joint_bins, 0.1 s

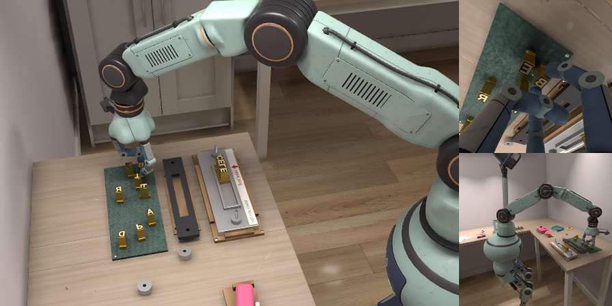R joints 17 51 62 4 58 142, 597 -191 43, 0 1 -100, -94 -33 0, 34, tips 0 29 102, 20 11 147, -20 11 147. Torso joints 263. Base. Camera 320 775 922, 6 -76 -65, -100 -7 0

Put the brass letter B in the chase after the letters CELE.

128 128 128 128 128 128 60 128 128 128 128 128 128 128 128 128 128 128 128 128
